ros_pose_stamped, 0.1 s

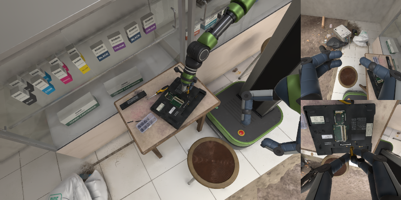R 435 -171 815, -2 -5 -100, -93 -36 4, 1, tips 0 -8 145, 12 13 146, -12 6 146. L 558 202 1235, 76 0 -64, 1 -100 1, 38, tips 0 28 129, 12 -27 130, -12 -27 130. Camera 734 207 1608, -10 -48 -87, -84 51 -18
right_pose: {position: {x: 0.4353, y: -0.1710, z: 0.8155}, orientation: {x: 0.823, y: -0.567, z: 0.005, w: 0.028}}
right_gripper: {position: 0.0006}
right_thumb: {thumb_x: 0.0000, thumb_y: -0.0081, thumb_z: 0.1447}
right_index: {index_x: 0.0115, index_y: 0.0135, index_z: 0.1460}
right_middle: {middle_x: -0.0115, middle_y: 0.0056, middle_z: 0.1462}
left_pose: {position: {x: 0.5577, y: 0.2017, z: 1.2345}, orientation: {x: 0.907, y: 0.004, z: 0.422, w: 0.001}}
left_gripper: {position: 0.0376}
left_thumb: {thumb_x: 0.0000, thumb_y: 0.0280, thumb_z: 0.1295}
left_index: {index_x: 0.0115, index_y: -0.0266, index_z: 0.1302}
left_middle: {middle_x: -0.0115, middle_y: -0.0266, middle_z: 0.1302}

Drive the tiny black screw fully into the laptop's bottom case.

right_pose: {position: {x: 0.4351, y: -0.1705, z: 0.8168}, orientation: {x: 0.897, y: -0.441, z: 0.005, w: 0.028}}
right_gripper: {position: 0.0000}
right_thumb: {thumb_x: 0.0000, thumb_y: -0.0033, thumb_z: 0.1432}
right_index: {index_x: 0.0115, index_y: 0.0036, index_z: 0.1420}
right_middle: {middle_x: -0.0115, middle_y: 0.0051, middle_z: 0.1456}
left_pose: {position: {x: 0.5577, y: 0.2018, z: 1.2343}, orientation: {x: 0.907, y: 0.004, z: 0.422, w: 0.001}}
left_gripper: {position: 0.0373}
left_thumb: {thumb_x: 0.0000, thumb_y: 0.0282, thumb_z: 0.1296}
left_index: {index_x: 0.0115, index_y: -0.0267, index_z: 0.1301}
left_middle: {middle_x: -0.0115, middle_y: -0.0271, middle_z: 0.1300}
